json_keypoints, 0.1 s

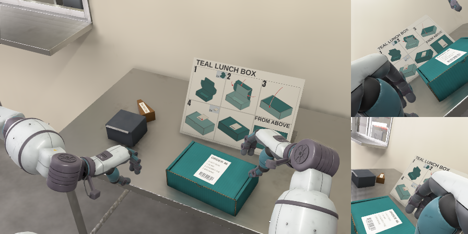R 687 -512 202, 9 45 -89, 83 46 32, 50, tips 21 23 153, 30 93 154, 6 93 155. L 591 -160 121, 40 -14 -91, -86 29 -42, 20, tips 22 -37 153, 30 -78 155, 6 -78 155. Base. Camera -169 -669 1023, 73 33 -61, 38 -93 -5
{"right": {"points": [675.9, -566.1, 309.1, 657.7, -528.2, 191.4, 715.9, -496.3, 213.5], "thumb": [21.1, 22.5, 153.4], "index": [30.3, 92.8, 154.4], "middle": [5.9, 93.1, 154.6]}, "left": {"points": [543.5, -143.1, 229.8, 573.9, -153.7, 112.4, 608.6, -165.6, 129.4], "thumb": [21.9, -37.4, 152.9], "index": [30.0, -78.2, 154.6], "middle": [6.2, -78.3, 154.7]}, "base": [0.0, 0.0, 0.000]}

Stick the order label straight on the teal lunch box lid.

{"right": {"points": [676.2, -566.3, 310.1, 658.1, -528.3, 192.4, 716.2, -496.5, 214.5], "thumb": [21.7, 21.9, 153.1], "index": [29.7, 92.6, 154.3]}, "left": {"points": [542.5, -142.6, 230.7, 572.8, -153.2, 113.3, 607.6, -165.1, 130.4], "thumb": [21.7, -37.5, 152.9], "middle": [6.2, -78.2, 154.7]}, "base": [-0.1, -0.1, 0.000]}
